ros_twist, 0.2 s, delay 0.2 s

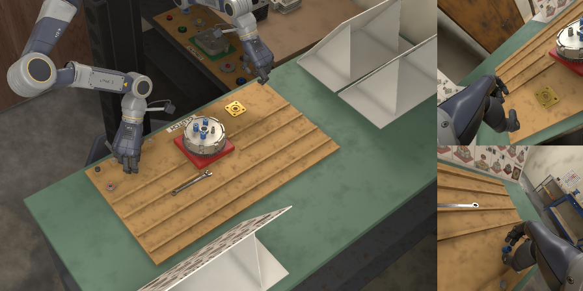R 394 -245 32, 0 0 -100, 64 -77 0, 25, tips 15 27 124, 24 67 125, 6 67 125, -10 40 66, -21 39 59. L 375 218 102, 3 0 -100, -100 0 -3, 23, tips 16 -21 106, 17 -73 107, 6 -43 74, -10 -40 67, -21 -39 60. Base. Camera 1306 -699 1303, -49 42 -76, 61 79 3

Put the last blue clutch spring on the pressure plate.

right_twist: {linear: {x: 0.000, y: 0.000, z: 0.000}, angular: {x: 0.00, y: 0.00, z: 0.00}}
right_gripper: {position: 0.016}
right_thumb: {thumb_x: 0.000, thumb_y: 0.010, thumb_z: 0.000}
right_index: {index_x: -0.002, index_y: -0.013, index_z: 0.000}
right_middle: {middle_x: 0.000, middle_y: -0.013, middle_z: 0.000}
right_ring: {ring_x: 0.000, ring_y: 0.000, ring_z: 0.000}
right_little: {little_x: 0.000, little_y: 0.000, little_z: 0.000}
left_twist: {linear: {x: 0.000, y: 0.000, z: 0.000}, angular: {x: 0.00, y: 0.00, z: 0.00}}
left_gripper: {position: 0.023}
left_thumb: {thumb_x: 0.000, thumb_y: 0.000, thumb_z: 0.000}
left_index: {index_x: 0.000, index_y: 0.000, index_z: 0.000}
left_middle: {middle_x: 0.000, middle_y: 0.000, middle_z: 0.000}
left_ring: {ring_x: 0.000, ring_y: 0.000, ring_z: 0.000}
left_little: {little_x: 0.000, little_y: 0.000, little_z: 0.000}
cmd_vel: {linear: {x: 0.000, y: 0.000}, angular: {z: 0.00}}
